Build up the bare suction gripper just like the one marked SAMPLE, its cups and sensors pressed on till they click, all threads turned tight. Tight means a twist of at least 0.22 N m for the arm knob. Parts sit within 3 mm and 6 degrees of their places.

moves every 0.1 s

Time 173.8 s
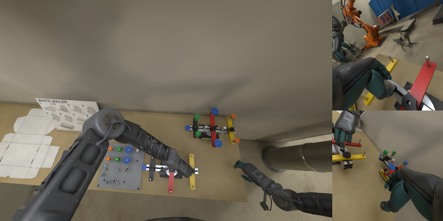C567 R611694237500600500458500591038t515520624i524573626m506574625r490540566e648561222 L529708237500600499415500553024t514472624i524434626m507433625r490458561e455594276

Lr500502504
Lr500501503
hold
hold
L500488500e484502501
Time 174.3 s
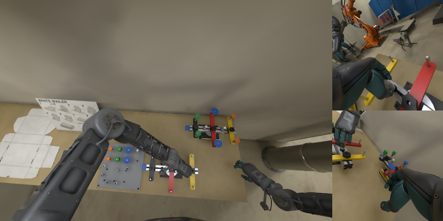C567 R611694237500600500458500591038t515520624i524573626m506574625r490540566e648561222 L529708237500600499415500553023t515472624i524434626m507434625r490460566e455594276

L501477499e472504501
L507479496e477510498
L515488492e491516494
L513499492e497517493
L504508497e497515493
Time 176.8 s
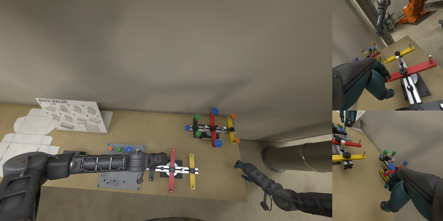C567 R611694237500600500458500591038t515520624i524573626m506574625r490540566e648561222 L496694251500600500402500479028t515475625i523431626m507432625r490460566e391610243

L468502514500481500500
L467502514500481500500
L468501514500482500500
L468502513500482501500
L468508513500481501500
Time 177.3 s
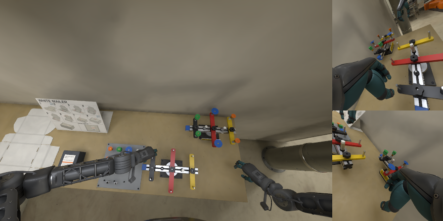C567 R611694237500600500458500591038t515520624i524573626m506574625r490540566e648561222 L479695259500600499415500447028t515475625i523431626m507432625r490460566e380607228

L468515513501481500500
L467523513501481500500
L467529514500481500500e499506484
L468533513500481500500e502509486
L469533514501482500500
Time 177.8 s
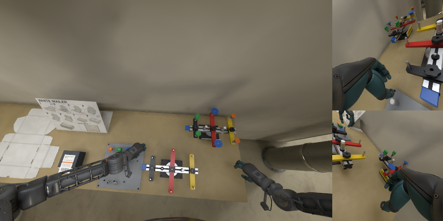C567 R611694237500600500458500591038t515520624i524573626m506574625r490540566e648560222 L462709266501600499438500421028t515475625i523431626m507432625r490460566e377609217

L469532512501482501500
L471530512500483501500
L480526508500488500500
L490520504501494500500
L496512501
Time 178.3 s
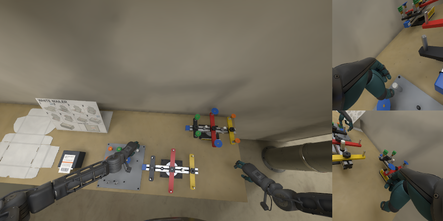C567 R611694237500600500458500591038t515520624i524573626m506574625r490540566e648560222 L452722270500600499456500410028t515475625i523431626m507432625r490460566e381616211

hold
hold
hold
hold
L504507499
L508515498
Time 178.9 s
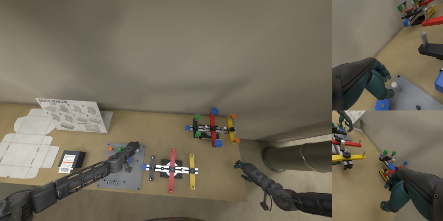C567 R611694237500600500458500591038t515520624i524573626m506574625r490540566e648560222 L452725270500600500457500410028t515475625i523431626m507432625r490460566e382617211

L507519498499499500500
L502519500
L500515500
L501511499
hold
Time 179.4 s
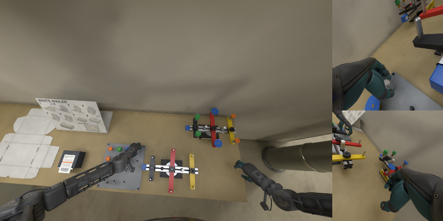C567 R611694237500600500458500591038t515520624i524573626m506574625r490540566e648560222 L454733270500600499457499410028t515475625i523431626m507432625r490460566e387623211

hold
L500500500
Lt500489500i500507500m500510500
hold
Lt500495500i500507500m500506500
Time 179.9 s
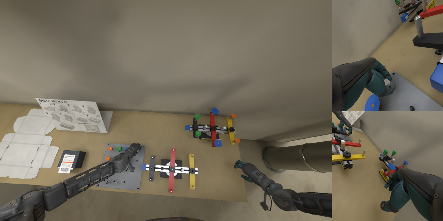C567 R611694237500600500458500591038t515520624i524573626m506574625r490540566e648560222 L453733270500600499457499410013t515467625i523437626m507439626r490460566e387623211

Lt500499499i500503499
Lt500496498i500503498m499503498r500500499
Lt500492497i500504498r500500497
L500494501t500494499i500502500
L500484501i500502500m500502499r500500497e491490504
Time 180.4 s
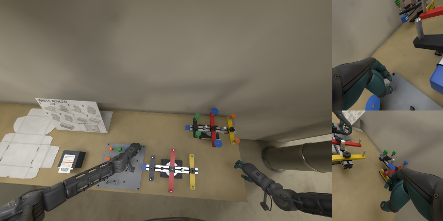C567 R611694236500600500458500591038t515520624i524573626m506574625r490540566e648560222 L454731270500600499457499410011t515466624i524439625m506440625r490460563e387623211

L503477499500503500500t500496499r500500497e487485506
L508475495500509500500t501495499i499503499m500503499e487483508
L513474491500514500500r500499497
L516472490500517500500
L518471489500519500500
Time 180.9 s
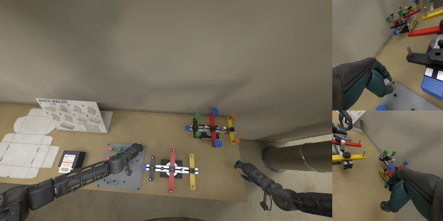C567 R611695237500600500458500591038t515520624i524573626m506574625r490540566e648561221 L459717266500600500439500421011t515466624i523439625m506440625r490459559e380614215

L518470489500519500500
L518470489499519500500
L518470489499519500500t500495498i500503499r500499499
L518470489500519499500t500494498i500504499
L519470488500518499500t500493498m500504499r500499499
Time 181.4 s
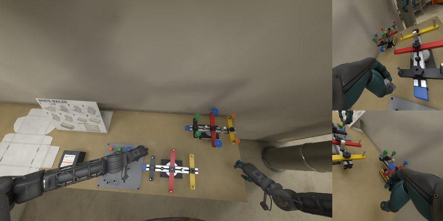C567 R611695236500600500458500591038t515520624i524573626m506574625r490540566e648561221 L469701260500600500415500447011t515466624i524440625m506440625r490458558e376604224

L518471489499518500500t500494498m500503499r500500499
L518473489499519500500t500493498m500504499e501481527
L519477489499519500500t501492498i499504499r500500499e504483529
L519484489499519500500r500499499e509488529
L519492489499519500500m500504498e512491530
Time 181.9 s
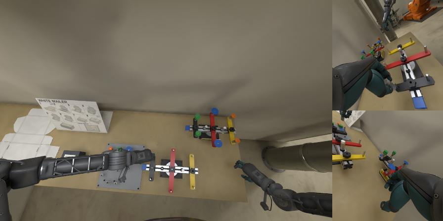C567 R611694236500600500458500591038t515520624i524573626m506574625r490540566e648561222 L479690254500600499402500479010t515466624i524440625m506440626r490457557e377596237

L519498489500519500500e516493532
L519503489500518500500t500495499i499503499m500503499e521496533
L519507488500518499500r500501501
L518510488499519499500
L518510488499519500500
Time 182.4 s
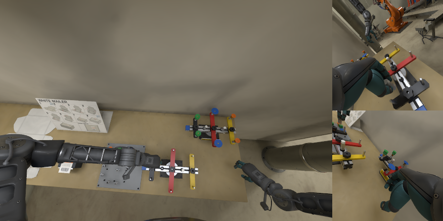C567 R611694236500600500458500591038t515520624i524573626m506574625r490540566e648560222 L488693247500600499401500513011t515466624i523440625m506440626r490458557e389593254

L519510490500519500500
L519511488500519500500e539497531
L518510489500518500500t501494498e537499525
L517510488500517500500e536500521
L513510492500513500500r500500501e528502514
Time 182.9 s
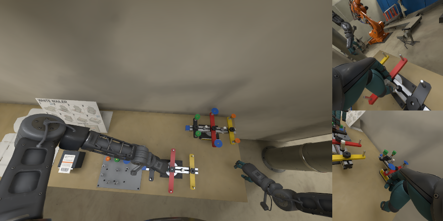C567 R611694237500600500458500591038t515520624i524573626m506574625r490540566e648560222 L496698242500600500409500542011t515466624i523440625m506440626r490458557e409592269

L507512495500508500500e514511502
L503510497e504511497
L501505499e501506498
Le500502499
hold
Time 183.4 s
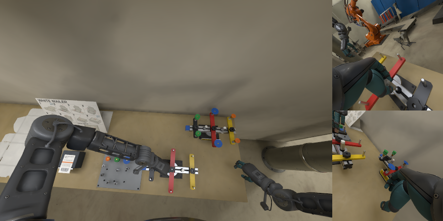C567 R611694237500600500458500591038t515520624i524573626m506574625r490540566e648560222 L499702240500600500413500548011t515466624i523440625m506440626r490458558e412595270

hold
hold
L497504499500500499500e496504496
L495509498500500497500e492509492
L496510498e493510492
L499509499e497509494
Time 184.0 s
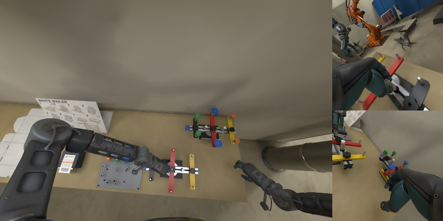C567 R611694237500600500458500591038t515520624i524573626m506574625r490540566e648561222 L497704240502600500413502548011t515466624i523440625m506440626r490458558e410598267

L501508500e499509495
L500509500t500496499i500502499m500502499e498510494
L499506500t500499500i500501500m500501500e499507496
L499502500t500501500i500499500m500499500e499502498
Lt500503500i500497500m500497500
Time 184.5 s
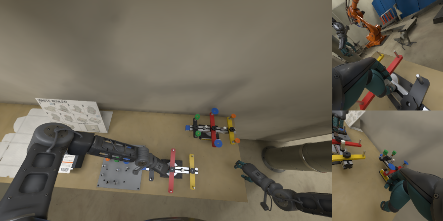C567 R611694236500600500458500591038t515520624i524573626m506574625r490540566e648560222 L497708240503600500413503548012t515467624i523439625m506440626r490458558e410601265

Lt500505500i500495500m500495500
hold
Lt500502500m500496500r500501502
hold
Lr500501504
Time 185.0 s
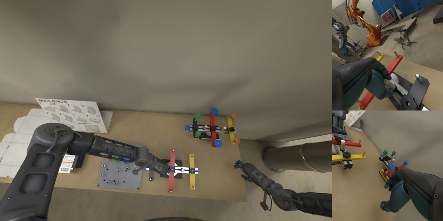C567 R611694237500600500458500591038t515520624i524573626m506574625r490540566e648561222 L497708240503600500413502548022t515472624i523435626m506435626r490458559e409601265

Lt500501500r500501505
hold
Lr500501503
hold
L500498500r500500501
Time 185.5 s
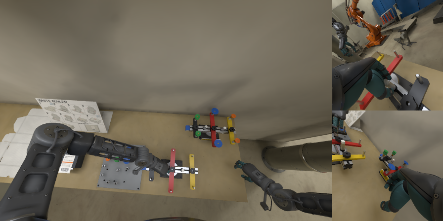C567 R611694237500600500458500591038t515520624i524573626m506574625r490540566e648561222 L497708240503600500413502548023t515472624i523434626m506434626r490460565e409601265

L500488500e489500494
L502478499e481502488
L508480494500500502500e488508488
L515489492500500503500e502512494
L513500493
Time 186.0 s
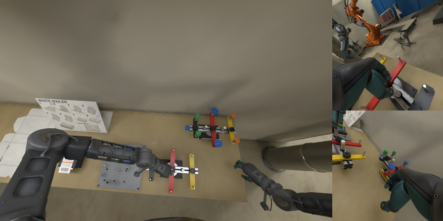C567 R611694236500600500458500591038t515520624i524573626m506574625r490540566e648560222 L501700237500600500413500549023t515472624i523434626m506434626r490460566e405604261

L506507496
L500510498
L498513499
L498513499
hold
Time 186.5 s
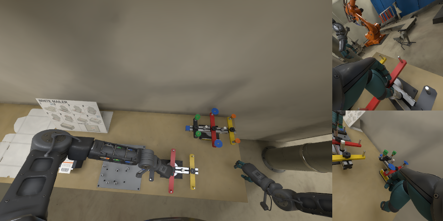C567 R611695237500600500458500591038t515520624i524573626m506574625r490540566e648561221 L502701237499600501412499548022t516472623i523434626m506434626r490460566e407606261

L498512497
Lt498501502
L498510497t498503502i500498500m500498500
L498501498499500499500
L496491499499498499500t498504501
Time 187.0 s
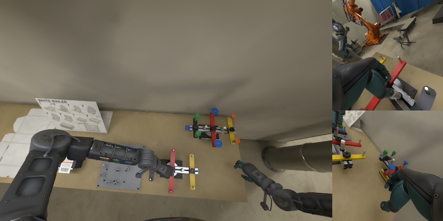C567 R611694236500600500458500591038t515520624i524573626m506574625r490540566e648560222 L502701237499600500412499548025t514473625i523433626m506432626r490460566e407606261

L488486500499491499500t499504501
L478485501500485499500t500501500
L472488499500482499500
L471491499500481499500t501499499
L472498499500481500500
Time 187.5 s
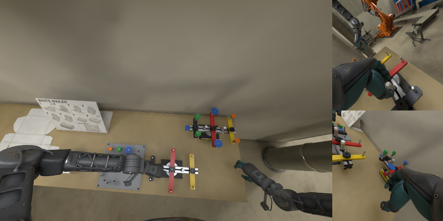C567 R611694237500600500458500591038t515520624i524573626m506574625r490540566e648560222 L490694237500600500402500521027t514475625i523432626m506432626r490460566e389603247

L472506499500481500500
L472510499500481500500
L471510499500481500500
L471510500500481500500
L472511500501481500500
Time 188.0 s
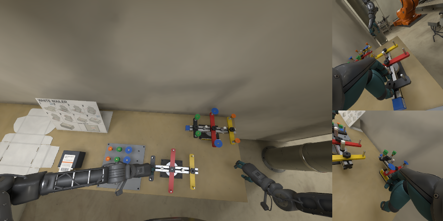C567 R611694237500600500458500591038t515520624i524573626m506574625r490540566e648560222 L475699237500600499401500486027t515474624i523432626m506432626r490460566e376603226

L472512500501481500500
L471513499500481500500
L471513499500481500500
L472513499501482501500
L472513499501482501500
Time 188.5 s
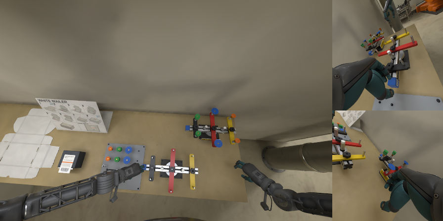C567 R611694237500600500458500591038t515520624i524573626m506574625r490540566e648560222 L460705237500600500412499453027t515474624i523432626m506432626r490460566e371601208

L471513500500481500500
L472513499500481500500
L472513499501481500500
L473513499501481500500
L472513499500480500500
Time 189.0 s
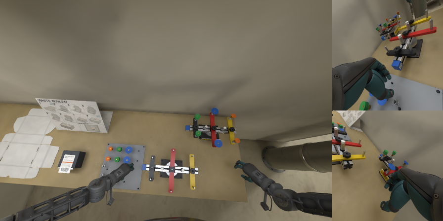C567 R611694237500600500458500591038t515520624i524573626m506574625r490540566e648560222 L445712237500600499433500426027t515474624i523432626m506432626r490460566e370599194

L472512500500480500500
L472512500501481500500e503501484
L472513500501481501500e504502486
L473513500500481501500
L473513499500481500500
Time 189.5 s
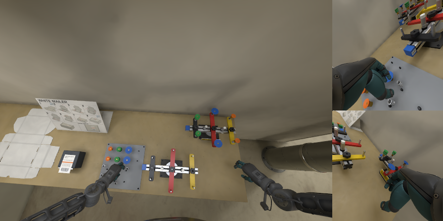C567 R611694237500600500458500591038t515520624i524573626m506574625r490540566e648561222 L430719237500600499463499407027t515474624i523432626m506432626r490460566e372600185

L472513499500481500500
L473512499500481500500
L475512500501483501500
L482514500501488501500
L490514499500493500500
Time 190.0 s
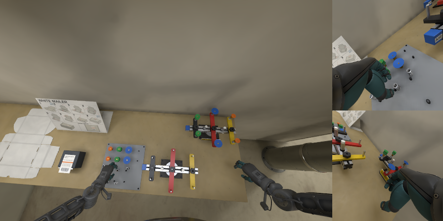C567 R611694237500600500458500591038t515520624i524573626m506574625r490540566e648561222 L418727237500600500491500400027t515474624i523432626m506432626r490460566e375603179

L496509500
hold
hold
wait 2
L505506501
L510512502500499500500
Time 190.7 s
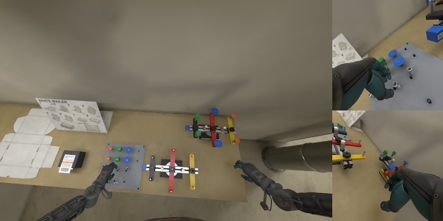C567 R611695237500600500458500591038t515520624i524573626m506574625r490540566e648561222 L418729237500600500492500400027t515474624i523432626m506432626r490460566e377606178

L509516501
L503516501
L500513500
L500509500
hold
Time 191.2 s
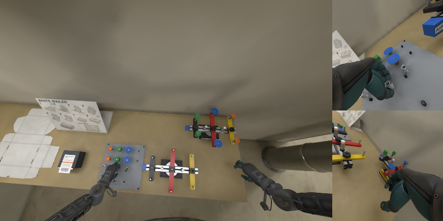C567 R611694237500600500458500591038t515520624i524573626m506574625r490540566e648561222 L420736237500600500493500400027t515474624i523432626m506432626r490460566e383613176

L500501500
L500500500
Lt500489500i500511500m500511500
Lt501496499i500502499m500503499
Lt500496500i500504500m500504500
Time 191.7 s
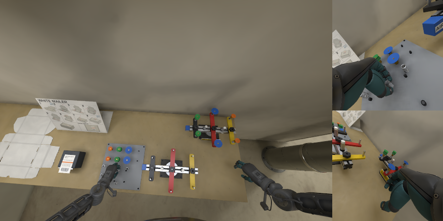C567 R611694237500600500458500591038t515520624i524573626m506574625r490540566e648561222 L420736237500600500493500400015t515468624i523438625m506438625r490460566e383613176

Lt500496500i500505500m500505500
Lt500498500i500504500m500505500
Lt500496500i500505499m500505499
Lm500501499
Lt501495499m500502499r500500498
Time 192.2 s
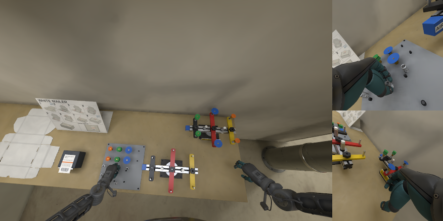C567 R611694237500600500458500591038t515520624i524573626m506574625r490540566e648561222 L420736237500600500493500400011t515467625i524441625m506441625r490460566e383613176

L502495500500501500500t501494498i500503499r500500497
L506486499500504500500m500503499e490490506
L514479498500508500500r500500497e485485509
L523475497500514500500
L530474495500517500500
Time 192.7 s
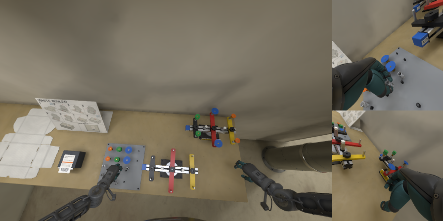C566 R611697242500600500458500591038t515520624i524573626m506574625r490540566e648563228 L427729241500600500479500402009t516466624i524442625m506441625r490460561e378610184

L532474495500519500500
L532476495500519500500
L532478495500519500500
L533479494499519500500
L533478495499519500500
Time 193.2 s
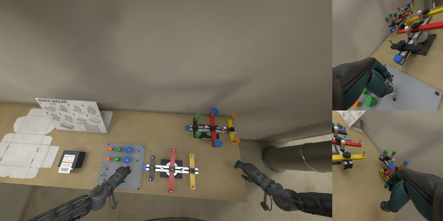C567 R611697242500600500458500591038t515520624i524573626m506574625r490540566e648563228 L445717238499600500446499416009t516466624i524442625m506441625r490460561e373605191

L532478495500519499500
L532479495500519499500
L532479495499519500500t499496499r500499499
L533478495499519500500
L533478494500519500500
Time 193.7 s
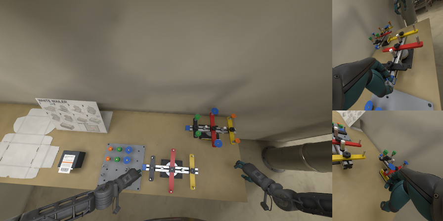C567 R611694237500600500458500591038t515520624i524573626m506574625r490540566e648560222 L462702230499600500421499439009t515466624i524442625m506441625r490459560e371601194

L532479494500519500500
L533479495499519499500
L533479495499519499500
L532483495500519500500e508512525
L532490495500519500500
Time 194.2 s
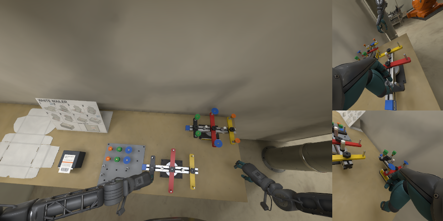C567 R611694236500600500458500591038t515520624i524573626m506574625r490540566e648560222 L479692227500600500405500470009t515466624i524442625m506441625r490459560e374606205

L533495496499519500500
L533499495499518500500
L533500495500518500500
L532501494500519500500
L532501495499519500500
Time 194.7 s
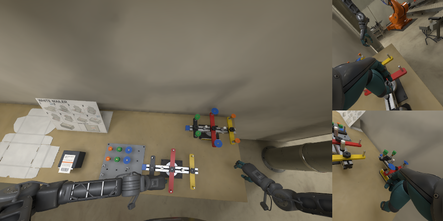C567 R611694237500600500458500591038t515520624i524573626m506574625r490540566e648561222 L496692224499600500400499505009t515466624i524442625m506441625r490459560e385618220

L532501495499519500500
L533501495500519499500
L533501495500518499500
L533501495499518500500
L532500495499519500500
